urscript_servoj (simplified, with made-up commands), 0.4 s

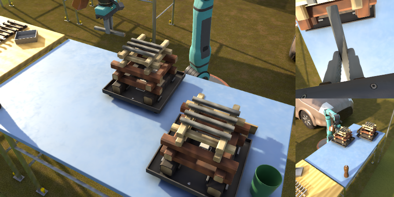R joints 36 -1 82 0 98 56, 529 -337 294, -1 -1 -100, 100 -3 -1, 14. Base. Camera 1428 260 849, -67 -30 -68, -41 91 -1
servoj([0.6210, -0.0107, 1.4373, -0.0078, 1.7147, 0.9819])
rq_move(222)
set_base([0.000, 0.000, 0.0000])

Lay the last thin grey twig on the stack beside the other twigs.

servoj([0.4956, -0.1441, 1.5078, 0.0028, 1.7779, 1.1269])
rq_move(233)
set_base([0.000, 0.000, -0.0001])
